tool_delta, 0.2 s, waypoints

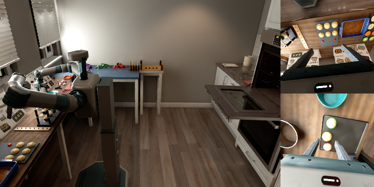R -1038 942 1948, 1 100 2, 100 -1 0, 68. L -863 700 1205, -33 94 0, 1 1 -100, 126. Base. Camera 1057, 0 42 91, 100 -1 0

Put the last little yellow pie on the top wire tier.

R506495540501498500500 L500500500 B500500500
